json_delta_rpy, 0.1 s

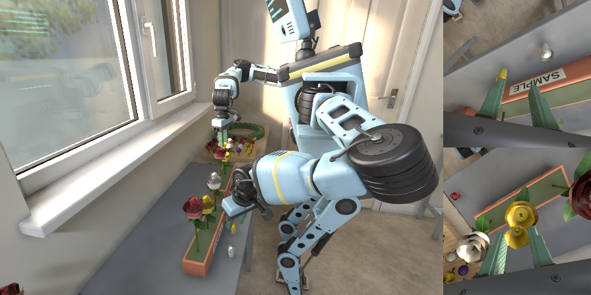R 393 26 213, -1 0 -100, 24 97 0, 31. L 259 396 92, 24 -20 -95, 65 76 1, 35. Base. Camera 135 946 590, 26 -89 -39, -96 -27 -3

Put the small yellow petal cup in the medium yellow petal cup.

{"right": {"grip": 0.27}, "left": {"position": {"x": 3.4, "y": -12.5, "z": -6.9}, "rotation": {"roll": -0.4, "pitch": -0.3, "yaw": 0.0}}}
